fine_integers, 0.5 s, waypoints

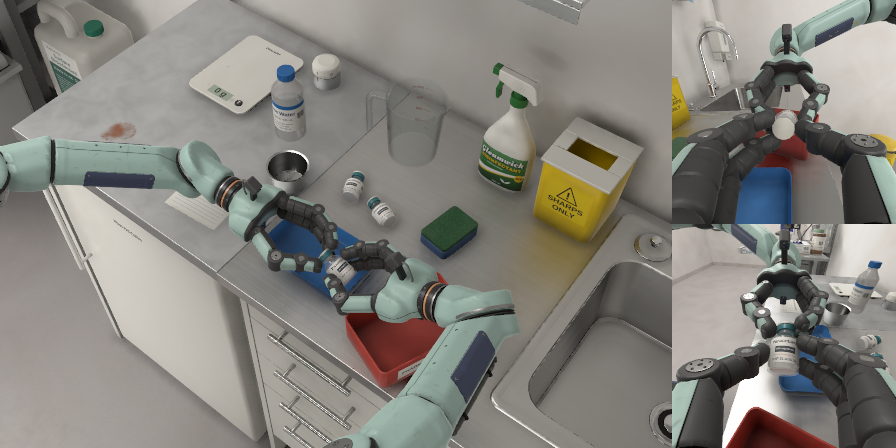R 730 -129 126, 0 92 -39, 100 0 0, 28, tips 0 -26 176, 15 23 178, -15 25 178. L 731 -75 131, 4 -99 -12, -100 -5 1, 18, tips 0 23 177, 15 -20 178, -15 -14 179. Camera 150 -604 1202, 47 40 -78, 63 -78 -2
73015,-12881,12572,-15025,-14995,-9882,2784,0,-2640,17626,1517,2325,17752,-1517,2461,17787,73120,-7545,13077,13354,-12626,11753,1764,0,2308,17662,1517,-1988,17794,-1517,-1423,17873

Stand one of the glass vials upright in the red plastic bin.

73039,-12853,12594,-15022,-14995,-9890,2850,0,-2759,17629,1517,2431,17753,-1517,2566,17791,73070,-7585,13093,13341,-12625,11742,24,0,1070,17239,1517,-1057,17482,-1517,-400,17464
